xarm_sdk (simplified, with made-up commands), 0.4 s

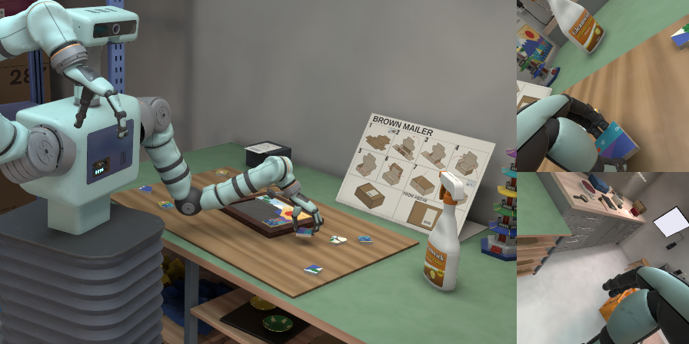R 364 -393 536, 0 0 -100, 100 0 0, 81, tips 13 -10 103, 18 89 104, 3 90 105. L 454 440 49, 0 0 -100, -98 -21 0, 35, tips 13 -16 104, 18 -64 105, 3 -63 105. Base. Camera 1137 -1366 874, -40 86 -32, 90 44 5
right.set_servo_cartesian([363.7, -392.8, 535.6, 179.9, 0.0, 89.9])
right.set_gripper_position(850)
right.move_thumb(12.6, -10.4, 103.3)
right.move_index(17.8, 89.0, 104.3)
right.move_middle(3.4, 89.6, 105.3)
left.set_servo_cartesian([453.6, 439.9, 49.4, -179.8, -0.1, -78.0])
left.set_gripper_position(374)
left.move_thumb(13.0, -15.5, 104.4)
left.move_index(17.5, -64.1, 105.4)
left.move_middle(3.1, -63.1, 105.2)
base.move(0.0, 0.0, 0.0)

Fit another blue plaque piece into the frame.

right.set_servo_cartesian([363.9, -392.8, 535.5, 179.9, 0.1, 89.9])
left.set_servo_cartesian([433.2, 452.5, 57.2, -180.3, -0.1, -95.6])
left.set_gripper_position(216)
left.move_thumb(13.9, -26.3, 102.5)
left.move_index(17.4, -56.5, 104.4)
left.move_middle(3.2, -58.8, 104.3)
base.move(-0.2, 0.0, 0.0)
